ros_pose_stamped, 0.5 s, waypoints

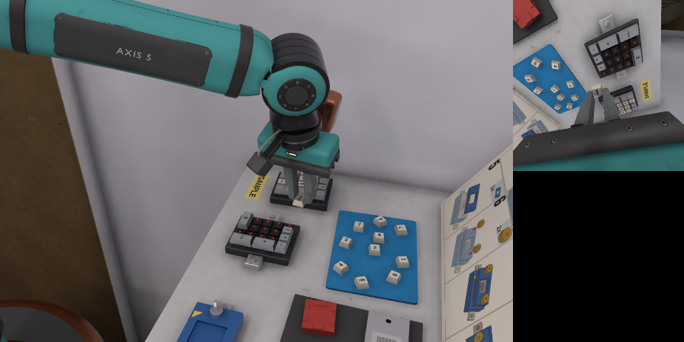R 668 121 98, 10 18 -98, -91 42 -1, 16. Camera 623 -497 566, -4 82 -57, 100 3 -1
pose: {position: {x: 0.6682, y: 0.1206, z: 0.0983}, orientation: {x: -0.534, y: 0.839, z: 0.052, w: 0.090}}
gripper: {position: 0.0163}

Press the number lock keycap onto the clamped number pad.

pose: {position: {x: 0.6543, y: 0.1298, z: 0.0858}, orientation: {x: -0.594, y: 0.797, z: 0.065, w: 0.084}}
gripper: {position: 0.0125}
